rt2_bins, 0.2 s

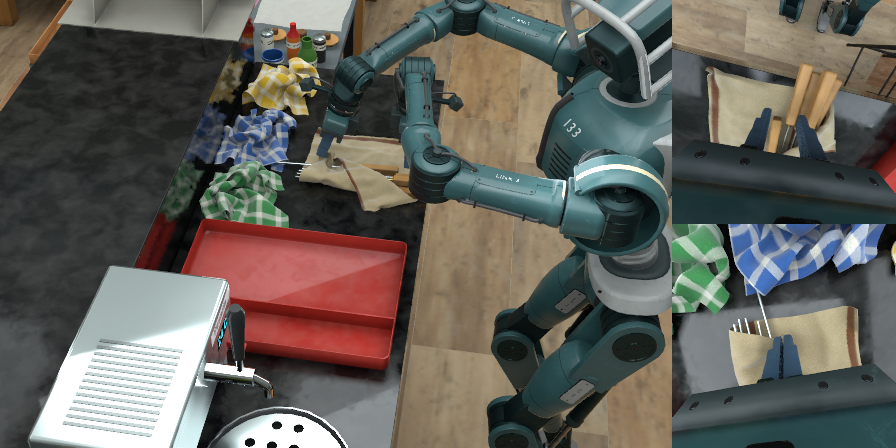R 603 -130 38, 31 0 -95, 0 -100 0, 2. L 414 -111 59, 0 0 -100, 1 100 0, 35. Base. Camera 341 1548 1359, 10 -73 -67, -99 -15 1

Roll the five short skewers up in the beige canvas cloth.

0 128 128 128 128 128 128 247 139 124 124 128 126 128 180 128 128 128
